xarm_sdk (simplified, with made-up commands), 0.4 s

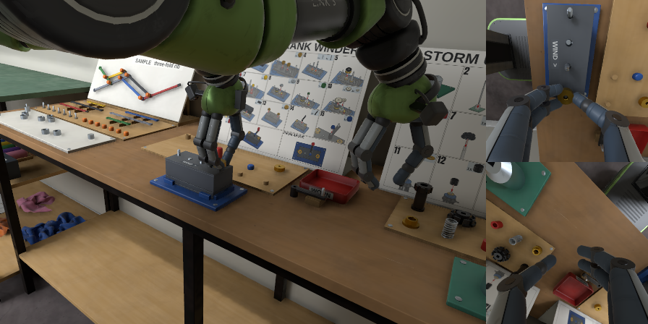R 450 -334 109, 1 0 -100, -68 73 0, 31, tips 0 -25 145, 12 23 146, -12 23 146. L 406 -57 77, -4 1 -100, 100 -6 -5, 12, tips 0 15 145, 12 -15 146, -12 -13 146. Base. Camera -50 -405 302, 78 51 -37, 56 -83 5
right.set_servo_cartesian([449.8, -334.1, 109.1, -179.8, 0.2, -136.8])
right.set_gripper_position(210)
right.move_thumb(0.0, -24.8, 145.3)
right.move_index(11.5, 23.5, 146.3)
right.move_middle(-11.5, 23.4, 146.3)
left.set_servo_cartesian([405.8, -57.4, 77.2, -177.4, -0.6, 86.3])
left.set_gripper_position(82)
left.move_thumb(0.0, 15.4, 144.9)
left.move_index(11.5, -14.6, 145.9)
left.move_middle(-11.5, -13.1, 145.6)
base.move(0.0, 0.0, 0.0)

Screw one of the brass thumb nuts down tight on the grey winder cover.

right.set_servo_cartesian([449.8, -334.3, 109.1, -179.8, 0.3, -136.8])
right.move_thumb(0.0, -25.0, 145.3)
right.move_index(11.5, 23.4, 146.3)
right.move_middle(-11.5, 23.4, 146.2)
left.set_servo_cartesian([404.9, -58.6, 77.6, -178.2, -0.5, 57.4])
left.set_gripper_position(0)
left.move_thumb(0.0, 3.7, 140.5)
left.move_index(11.5, -3.8, 141.8)
left.move_middle(-11.5, -2.1, 141.2)
base.move(-0.2, 0.0, 0.0)
